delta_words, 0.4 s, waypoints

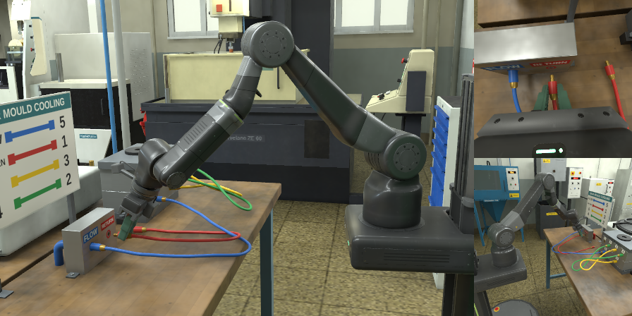R -293 466 1156, -44 89 12, 25 0 97, 17. Base. Camera 527, -1 23 97, 100 3 0

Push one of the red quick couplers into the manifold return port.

R left 8 up 1 away 1 tipleft 1 close 16 B500500500
